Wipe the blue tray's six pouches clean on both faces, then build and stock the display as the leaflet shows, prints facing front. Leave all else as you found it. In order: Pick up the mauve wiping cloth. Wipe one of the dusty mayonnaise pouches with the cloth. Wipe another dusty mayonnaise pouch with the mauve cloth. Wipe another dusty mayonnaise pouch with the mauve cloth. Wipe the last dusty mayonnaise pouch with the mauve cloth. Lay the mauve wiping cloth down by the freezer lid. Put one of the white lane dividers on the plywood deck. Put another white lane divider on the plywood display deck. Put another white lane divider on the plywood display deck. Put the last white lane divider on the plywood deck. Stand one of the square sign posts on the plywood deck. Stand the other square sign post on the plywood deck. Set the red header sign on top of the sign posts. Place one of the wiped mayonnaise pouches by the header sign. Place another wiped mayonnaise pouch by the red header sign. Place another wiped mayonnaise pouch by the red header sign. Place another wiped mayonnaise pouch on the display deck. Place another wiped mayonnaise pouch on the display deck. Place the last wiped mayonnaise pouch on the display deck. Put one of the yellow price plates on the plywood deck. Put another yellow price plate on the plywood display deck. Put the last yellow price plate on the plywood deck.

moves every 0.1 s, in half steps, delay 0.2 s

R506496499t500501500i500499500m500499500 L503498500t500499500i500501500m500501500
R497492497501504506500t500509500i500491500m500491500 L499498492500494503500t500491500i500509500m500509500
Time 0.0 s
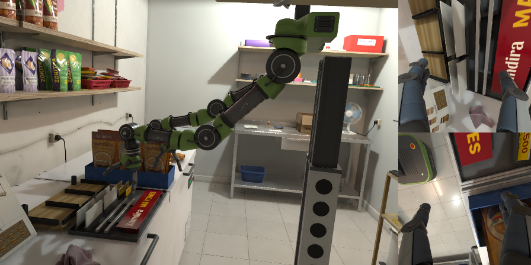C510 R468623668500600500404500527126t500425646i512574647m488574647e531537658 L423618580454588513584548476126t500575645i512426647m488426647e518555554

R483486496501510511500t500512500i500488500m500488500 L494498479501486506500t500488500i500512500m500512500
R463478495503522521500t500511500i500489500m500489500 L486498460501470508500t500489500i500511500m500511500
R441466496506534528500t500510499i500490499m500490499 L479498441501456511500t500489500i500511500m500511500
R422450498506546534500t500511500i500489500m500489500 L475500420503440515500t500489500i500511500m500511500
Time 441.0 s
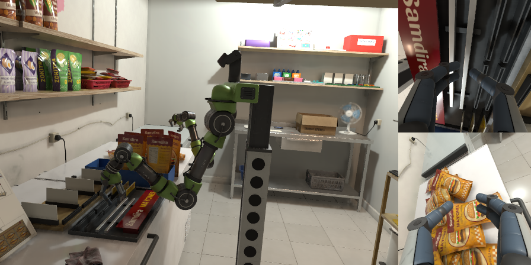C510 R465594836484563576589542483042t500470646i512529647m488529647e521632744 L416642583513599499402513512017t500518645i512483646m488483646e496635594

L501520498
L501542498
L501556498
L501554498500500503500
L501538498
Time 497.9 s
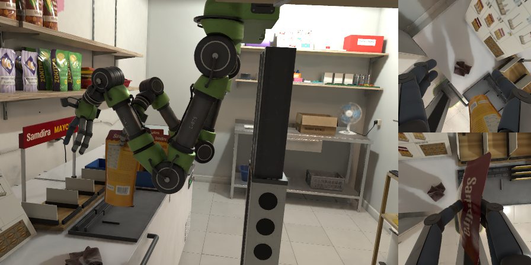C510 R434564540463593504511500599000t500491648i512505647m488505647e509577577 L407557485471593476438501578102t500561645i512441647m488441647e485575478

B500528501
B500522500
B500516500
B500510500
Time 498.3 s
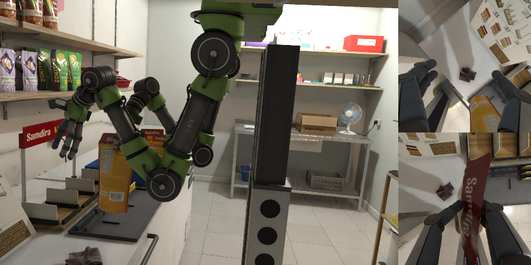C510 R432564527463593504510500599000t500491648i512505647m488505647e507577565 L405557471471593476438501578102t500561645i512441647m488441647e484575466

B500505500
hold
hold
hold
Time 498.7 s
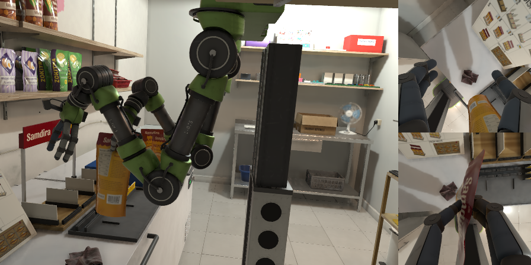C510 R432564523463593504510500599000t500491648i512505647m488505647e507577562 L405557468471593476438501578102t500561645i512441647m488441647e484575463

hold
hold
hold
R503492505500502500500
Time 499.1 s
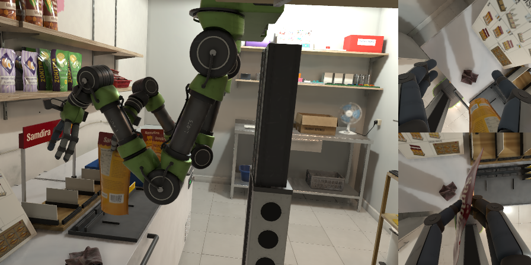C510 R432564524463593504510500599000t500492647i512505648m488505647e507577562 L405557468471593476438501578102t500561645i512441647m488441647e484575463

R500492516500506500500
R499492530500510500500
R496492543499516502500
R492494560499522502500
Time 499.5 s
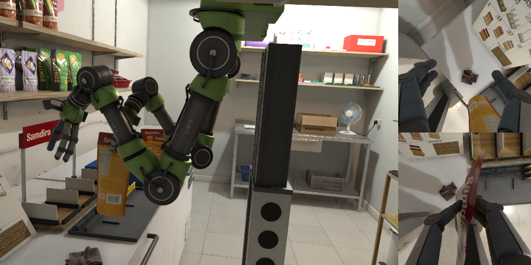C510 R432564525463593505512500599000t500492647i512506648m488505647e507577562 L405557468471593476438501578102t500561645i512441647m488441647e484575463

R486494574500526500500
R482494591500534500500
R479492604502538501500
R477492616502544501500
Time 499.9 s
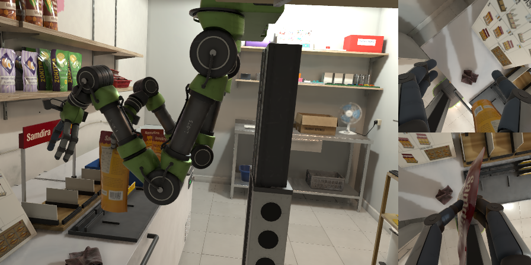C510 R429564535464593509524500597000t500492647i512506648m488505647e508577565 L405557468471593476438501578102t500561645i512441647m488441647e484575463

R475492622502546501500
R474492626502548501500
R473492628502548501500
R473490628502548501500
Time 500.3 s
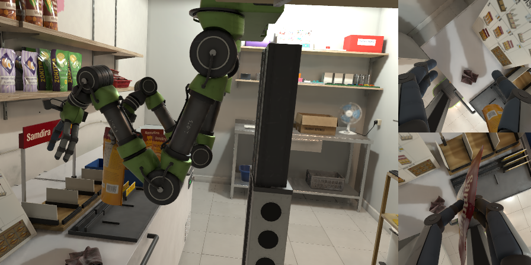C510 R424564557468593519550500586000t500492647i512506648m488506648e508578568 L405557468471593476438501578102t500561645i512441647m488441647e484575463

R473492628502548501500
R473492628502548501500
R473492628502548501500
R473492628502548501500
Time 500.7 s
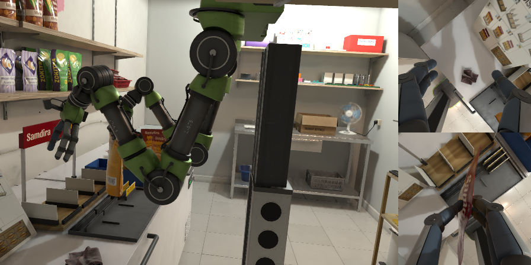C510 R420564576474593526570500572000t500492647i512506648m488506647e504577571 L405557468471593476438501578102t500561645i512441647m488441647e484575463

R473490628502548501500
R473490628502548501500
R471490626502548501500
R471490626502548501500
